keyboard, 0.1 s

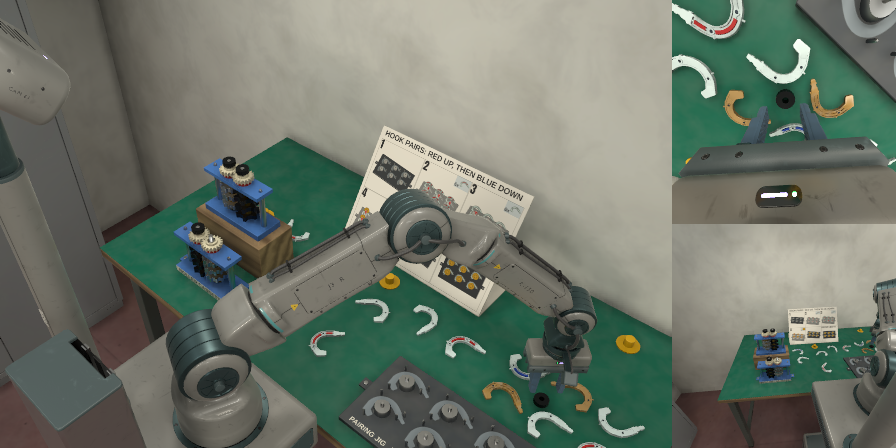R 406 1097 767, 0 100 1, -100 0 3, 43. Base. Camera 1971, -1 66 75, 100 1 0

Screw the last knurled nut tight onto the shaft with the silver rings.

> a1 f7 s1
